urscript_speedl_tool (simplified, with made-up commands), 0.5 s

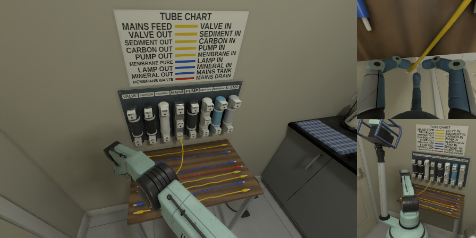R -312 750 461, -2 99 13, -46 10 -88, 26, tips 0 -21 133, 18 10 132, -18 11 133. Base. Head -8 36. Camera 1547, 0 59 81, 100 0 0

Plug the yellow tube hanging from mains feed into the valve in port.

speedl(in_tool([0.000, 0.000, 0.008, 0.00, 0.00, -0.01]), a=5)
rq_move(208)
set_thumb([0.000, 0.000, 0.000])
set_index([0.000, 0.000, 0.000])
set_middle([0.000, 0.000, 0.000])
set_base([0.000, 0.000, 0.000])
set_head([0.00, 0.00])
